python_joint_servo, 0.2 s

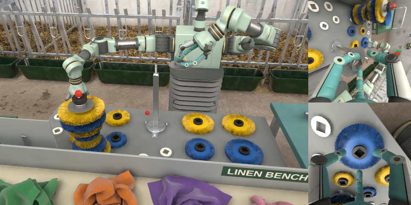R joints 98 77 -99 73 -123 109 38, 428 -619 72, 0 0 -100, -23 97 0, 74, tips 0 -45 147, 39 22 147, -39 22 147. L joints 115 13 -80 65 -79 85 -25, 549 -100 416, 9 -71 -70, 47 -59 66, 43, tips 0 29 147, 8 -4 146, -45 -26 150. Torso joints 196. Base. Camera 1411 -115 807, -82 -9 -57, -11 99 0
right.servo_j([1.719, 1.350, -1.733, 1.281, -2.146, 1.894, 0.663])
right.gripper.move(0.074)
right.move_thumb(0.000, -0.045, 0.147)
right.move_index(0.039, 0.022, 0.147)
right.move_middle(-0.039, 0.022, 0.147)
left.servo_j([2.012, 0.223, -1.391, 1.134, -1.381, 1.483, -0.444])
left.gripper.move(0.043)
left.move_thumb(0.000, 0.029, 0.147)
left.move_index(0.008, -0.004, 0.146)
left.move_middle(-0.045, -0.026, 0.150)
torso.move(0.196)
base.move(0.000, 0.000, 0.000)

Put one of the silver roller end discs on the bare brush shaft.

left.servo_j([2.007, 0.106, -1.364, 1.049, -1.335, 1.548, -0.593])
left.gripper.move(0.028)
left.move_thumb(0.000, 0.029, 0.146)
left.move_index(0.001, -0.006, 0.145)
left.move_middle(-0.037, -0.022, 0.150)
